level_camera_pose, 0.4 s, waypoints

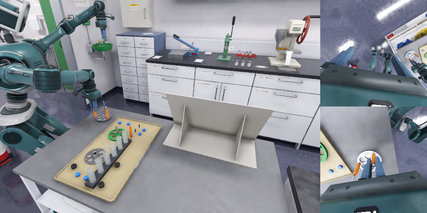R -397 515 901, -1 100 0, -88 -1 48, 11. L -415 188 1381, 0 100 0, 38 0 -92, 110. Base. Camera 592, -1 49 87, 100 2 0
R401629475499600500412499548011 L396547595500600500538500408110 B500500500

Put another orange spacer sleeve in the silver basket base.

R401632475500600500412500548008
